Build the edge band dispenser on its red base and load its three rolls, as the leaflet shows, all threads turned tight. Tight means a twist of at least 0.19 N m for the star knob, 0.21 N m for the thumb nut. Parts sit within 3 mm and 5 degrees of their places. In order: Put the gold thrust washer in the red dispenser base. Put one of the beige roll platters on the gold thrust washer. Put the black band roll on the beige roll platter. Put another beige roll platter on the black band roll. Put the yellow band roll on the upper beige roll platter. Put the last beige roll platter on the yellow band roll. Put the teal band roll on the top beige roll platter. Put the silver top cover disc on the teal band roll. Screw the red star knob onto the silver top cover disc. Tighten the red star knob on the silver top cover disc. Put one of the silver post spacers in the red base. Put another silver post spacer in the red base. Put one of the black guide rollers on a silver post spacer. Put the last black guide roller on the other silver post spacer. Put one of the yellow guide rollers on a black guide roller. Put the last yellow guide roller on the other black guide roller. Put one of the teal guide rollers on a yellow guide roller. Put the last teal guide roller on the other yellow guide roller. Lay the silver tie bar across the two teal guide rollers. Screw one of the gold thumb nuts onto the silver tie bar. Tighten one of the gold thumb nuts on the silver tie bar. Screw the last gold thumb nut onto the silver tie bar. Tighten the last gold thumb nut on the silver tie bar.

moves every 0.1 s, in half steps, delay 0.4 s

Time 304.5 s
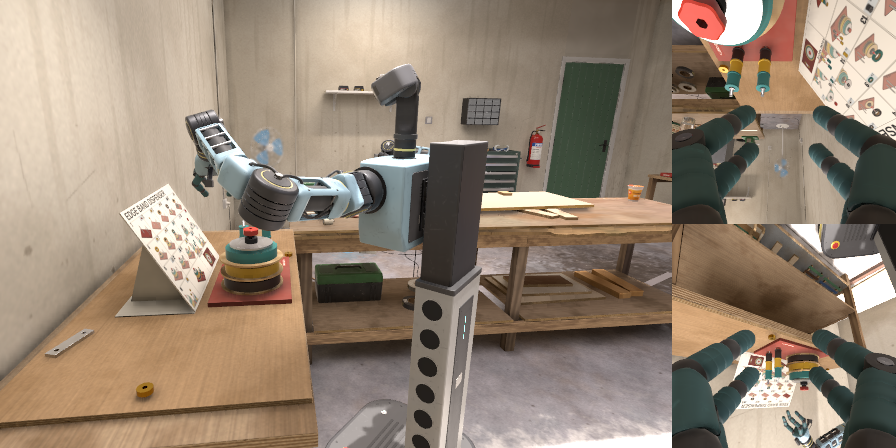C515 R530576650454574451573500431046t519469631i519531631m481530631r481469631e620543638 L416543522491575566401499487046t519531631i519469631m481469631r481531631e464541435

L400450408e466446560
L397476400498492502500e479442545
L399496394498482502500e492444531
L403520390498460502500
L409538388498438502500
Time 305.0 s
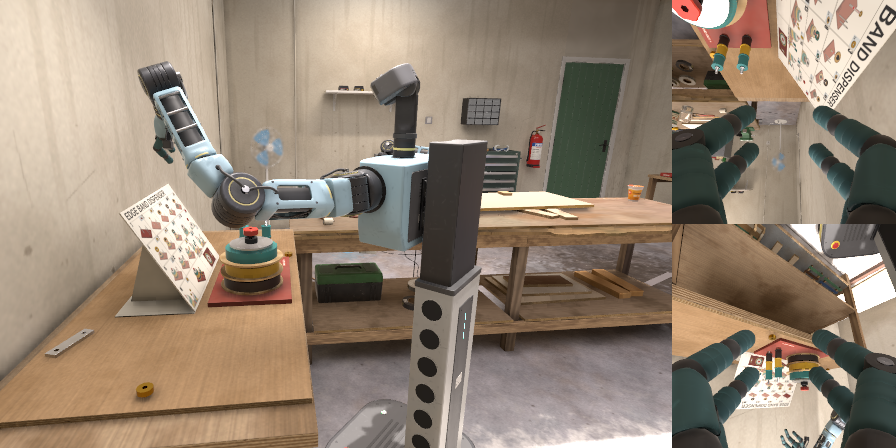C515 R530576650454574451573500431046t519469631i519531631m481530631r481469631e620543638 L397524506492574567401501487046t519531631i519469631m481469631r481531631e448541454

L415552387498418502500
L419562389498408502500
L423572393498402502500
L427582398498402502500
L434594406498406502500
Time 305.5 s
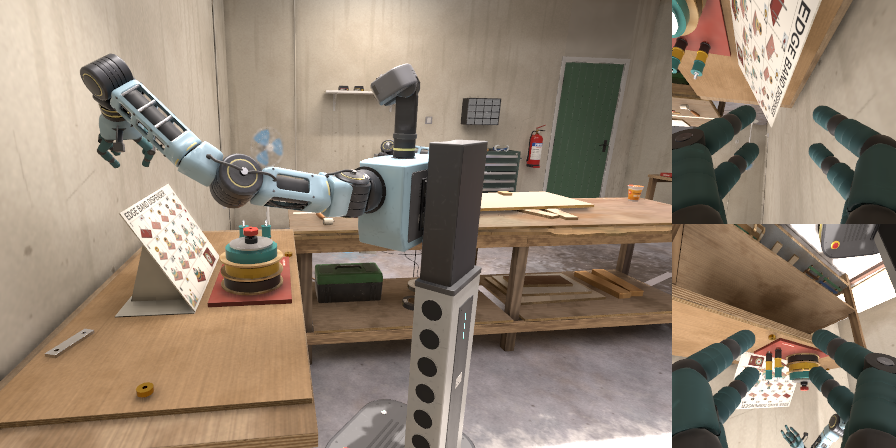C515 R530576650454574451573500431046t519469631i519531631m481530631r481469631e620543638 L375528483472574561410501457046t519531631i519469631m481469631r481531631e449536454

L442606416498414502500
L451618427498434502500
L458628437498456502500
L466638446498476502500
L473644454
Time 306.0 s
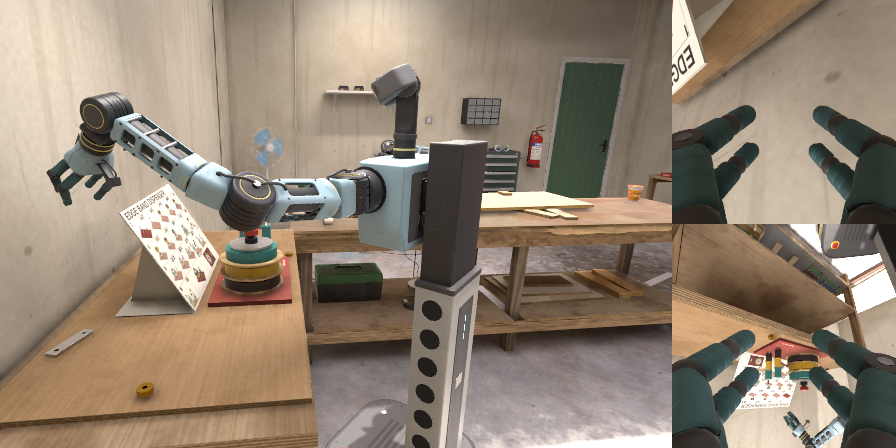C515 R530576650454574451573500431046t519469631i519531631m481530631r481469631e620543638 L358547461439575527460501408046t519531631i519469631m481469631r481531631e458543441

L482648463
L488648471
L493648478
L497642486
L499618490
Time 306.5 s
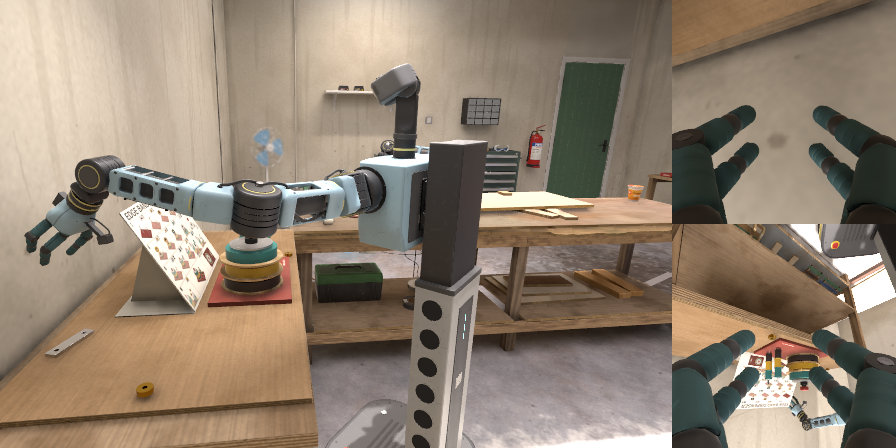C515 R530576650454574451573500431046t519469631i519531631m481530631r481469631e620543638 L349577450435574514479500402046t519531631i519469631m481469631r481531631e461545438

L502590494
L504550496
L504522498
hold
hold
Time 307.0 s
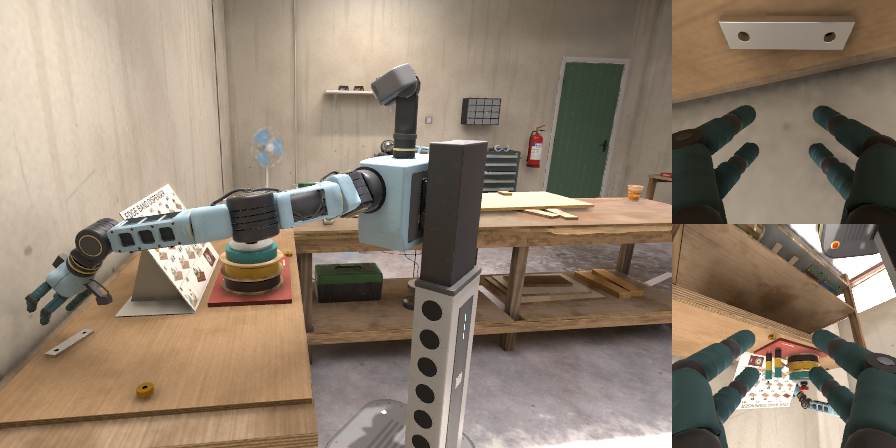C515 R530576650454574451573500431046t519469631i519531631m481530631r481469631e620543638 L348606447434574514479500402046t519531631i519469631m481469631r481531631e459550440

hold
L498520500
L496538500
L496544500
L502536500
L520520497
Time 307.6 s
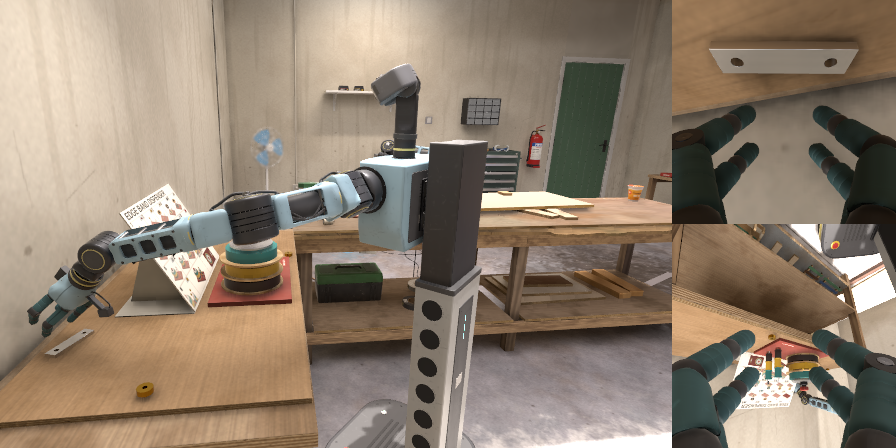C515 R530576650454574451573500431046t519469631i519531631m481530631r481469631e620543638 L348609447434574514479500402046t519531631i519469631m481469631r481531631e458551441

L540508491
L553500489
L559498488
L561498488
L561498490e542464467
